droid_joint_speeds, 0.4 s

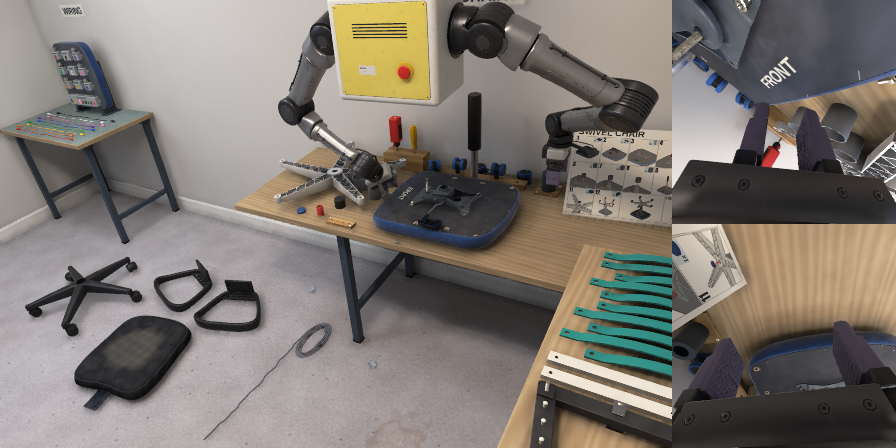R joints 16 60 -57 107 48 -67 -46, 337 -357 828, -1 0 -100, -100 -2 1, 90. L joints 16 46 -103 110 -41 -66 -33, 205 186 766, 67 -13 -73, -32 84 -45, 31. Torso joints 485. Base. Camera -1225 -672 1640, 67 53 -52, 55 -82 -14

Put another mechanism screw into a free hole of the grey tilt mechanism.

[0.00, 0.00, 0.00, 0.00, 0.00, 0.00, 0.00, 0.04, -0.02, 0.05, 0.30, 0.07, 0.92, -0.06, 0.34, 0.67, 0.002, 0.000, 0.000, 0.000]
